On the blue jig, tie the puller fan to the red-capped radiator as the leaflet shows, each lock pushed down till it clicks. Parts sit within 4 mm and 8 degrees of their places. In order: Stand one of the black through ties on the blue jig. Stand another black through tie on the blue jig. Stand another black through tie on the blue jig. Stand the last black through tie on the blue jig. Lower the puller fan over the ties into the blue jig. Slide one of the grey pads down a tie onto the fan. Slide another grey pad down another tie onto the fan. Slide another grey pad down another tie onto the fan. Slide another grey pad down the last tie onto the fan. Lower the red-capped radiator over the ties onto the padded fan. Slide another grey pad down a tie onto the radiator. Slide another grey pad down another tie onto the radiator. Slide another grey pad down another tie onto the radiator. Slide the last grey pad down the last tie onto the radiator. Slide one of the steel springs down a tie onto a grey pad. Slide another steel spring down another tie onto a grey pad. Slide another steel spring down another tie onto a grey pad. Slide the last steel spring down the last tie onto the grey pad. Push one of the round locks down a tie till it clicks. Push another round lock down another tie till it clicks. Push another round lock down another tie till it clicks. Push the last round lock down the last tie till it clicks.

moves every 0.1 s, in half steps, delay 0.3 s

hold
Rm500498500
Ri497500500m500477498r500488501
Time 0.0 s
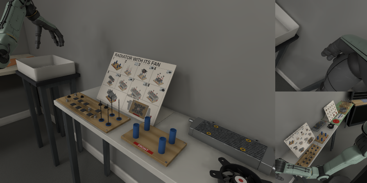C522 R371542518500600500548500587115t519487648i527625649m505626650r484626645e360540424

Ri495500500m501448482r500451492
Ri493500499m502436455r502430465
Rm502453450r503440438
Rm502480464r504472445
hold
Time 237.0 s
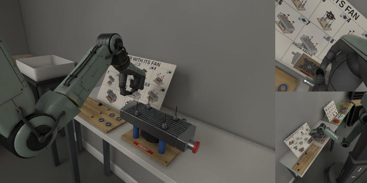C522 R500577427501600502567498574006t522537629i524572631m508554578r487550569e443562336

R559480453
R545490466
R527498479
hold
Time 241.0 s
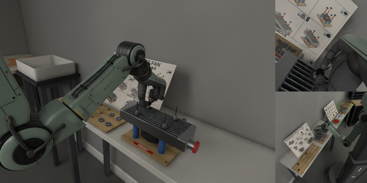C522 R518581411504600503568495573007t522537628i524572630m508555576r487552567e444563329

Rt500503499i500497499
Rt500499500i500501500
hold
Rt500499500i500502500
Rt500498500i500502500
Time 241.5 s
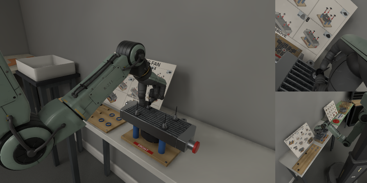C522 R518581411504600503568495573007t522537629i524572631m508555576r487552567e444563329

Rt500496500i499505500m500499505r500498504
Ri499506500m500498509r500497507
Rt500498500m500498509r500497508
Rm500499508r500499507
Rm500500505r500500505
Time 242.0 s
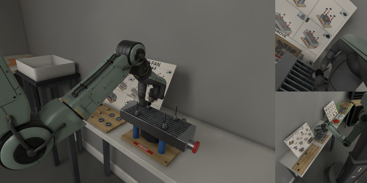C522 R518581411504600503568495573010t522535629i524575631m508554577r487551568e445562329

Rr500500504
Rm500500502
hold
R500496500
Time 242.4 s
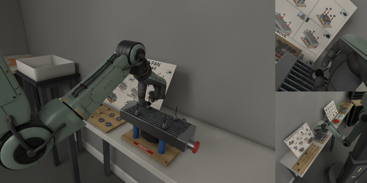C522 R518581411504600503568495573014t522533629i523579631m508552588r487549577e445562329

R500478500
R496460503
R484462513
R468474526
